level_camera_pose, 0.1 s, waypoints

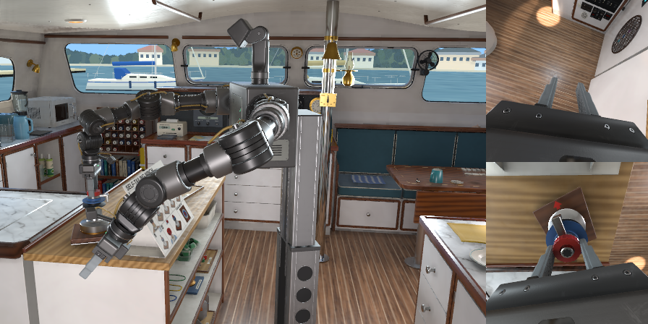R -586 521 1666, 0 100 0, 8 0 -100, 48. L -380 516 1009, -64 77 -1, -1 0 100, 37. Camera 707, 0 23 97, 100 -1 0
R353630667500600500508500400048 L405629502436577499499500600037

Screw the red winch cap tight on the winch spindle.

R354630666500600500507500400070
